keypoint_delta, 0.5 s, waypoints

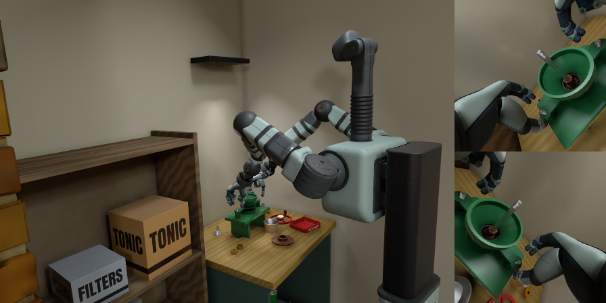R 117 486 1484, 0 100 0, -83 0 56, 41, tips 12 12 105, 20 66 106, 6 66 105, -8 34 55. L 17 486 1355, -2 100 -1, 76 1 -66, 40, tips 13 -13 105, 20 -65 105, 5 -66 105, -9 -34 56. Base. Camera 639, -1 18 98, 100 5 0

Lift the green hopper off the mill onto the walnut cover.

R499517500494501505507501496t501508499i499496499m499496499r500500500 L499517500495501505506501495t500492500i499504500m500504499r500500500 B500500500
